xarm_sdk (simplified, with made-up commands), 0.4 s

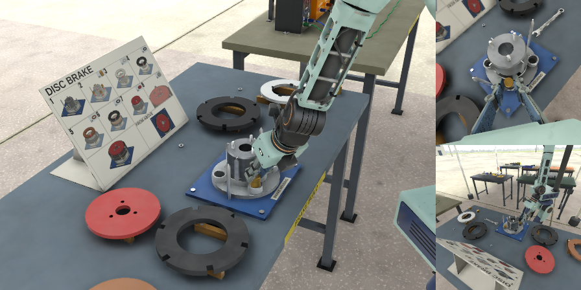R 394 338 80, 56 13 -82, 23 -97 0, 24. Base. Camera -495 655 758, 82 -20 -53, -26 -97 -3
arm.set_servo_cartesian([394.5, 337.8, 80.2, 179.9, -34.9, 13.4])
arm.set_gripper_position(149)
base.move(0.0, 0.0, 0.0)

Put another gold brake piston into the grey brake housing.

arm.set_servo_cartesian([394.2, 337.9, 63.1, 179.9, -34.7, 13.4])
arm.set_gripper_position(92)
